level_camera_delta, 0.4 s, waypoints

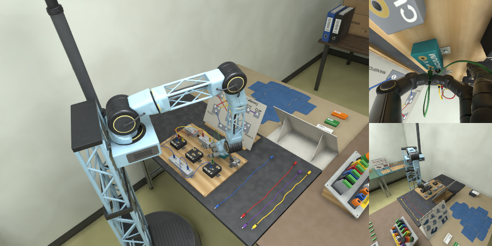R 92 1324 1245, -21 72 66, -95 2 -33, 5, tips 0 -16 159, 30 94 176, 0 12 161, -30 94 177. Camera 1393, -7 66 75, 99 11 0

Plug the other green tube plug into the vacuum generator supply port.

R500506500499500501495t500513492i500500500m500481488r500501500
